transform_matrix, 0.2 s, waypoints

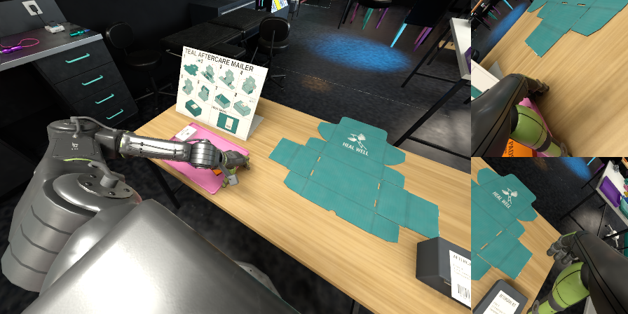R 501 -362 1126, -7 -2 -100, 99 13 -8, 84, tips 15 -11 123, 21 88 125, 4 88 125, -13 88 122, -27 88 109. L 383 243 816, 1 -1 -100, -97 23 -1, 96, tips 15 13 123, 21 -106 124, 4 -106 125, -12 -106 121, -28 -104 102. Base. Head 34 52. Camera 84 42 1382, 51 35 -78, 56 -83 0
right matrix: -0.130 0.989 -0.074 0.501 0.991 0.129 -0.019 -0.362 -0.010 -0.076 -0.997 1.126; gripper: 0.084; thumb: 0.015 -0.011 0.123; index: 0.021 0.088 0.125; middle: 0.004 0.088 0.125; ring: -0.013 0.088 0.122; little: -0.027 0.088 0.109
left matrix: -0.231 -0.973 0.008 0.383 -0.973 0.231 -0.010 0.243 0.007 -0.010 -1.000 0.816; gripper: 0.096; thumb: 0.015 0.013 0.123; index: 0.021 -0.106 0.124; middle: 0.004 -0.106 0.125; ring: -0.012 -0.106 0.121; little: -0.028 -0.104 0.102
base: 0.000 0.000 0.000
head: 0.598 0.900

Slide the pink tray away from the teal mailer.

right matrix: -0.155 0.984 -0.085 0.536 0.988 0.154 -0.023 -0.351 -0.009 -0.087 -0.996 1.089; gripper: 0.067; thumb: 0.015 0.003 0.124; index: 0.021 0.084 0.126; middle: 0.004 0.083 0.125; ring: -0.013 0.084 0.121; little: -0.028 0.084 0.109
left matrix: -0.229 -0.974 0.007 0.384 -0.974 0.228 -0.010 0.275 0.008 -0.009 -1.000 0.817; ring: -0.013 -0.107 0.122
